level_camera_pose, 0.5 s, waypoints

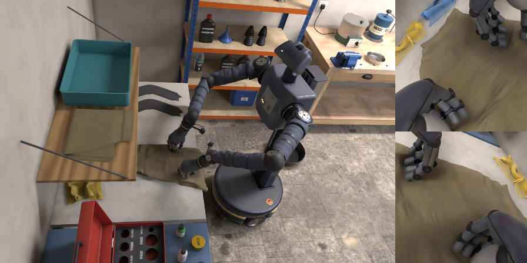R 66 1387 1129, 0 100 0, -70 0 -72, 22, tips 16 27 125, 21 63 125, 4 65 124, -12 59 121, -28 61 109. L 130 1387 973, 0 100 0, 99 0 -16, 25, tips 15 -26 124, 21 -66 124, 4 -67 124, -12 -63 122, -28 -65 109. Base. Camera 2204, 10 73 68, 99 -13 0
R517847532500600500430500428022t500500500i500500500m500500500r500500500l500500500 L533847493500600500599500484025t500500500i500500500m500500500r500500500l500500500 B500500500

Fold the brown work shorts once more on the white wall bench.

R515848532500600500430500429022t499500500i499500500m500501501r500501500l500501500 L532848493500600500599500484026i500499500m500499500r500501500
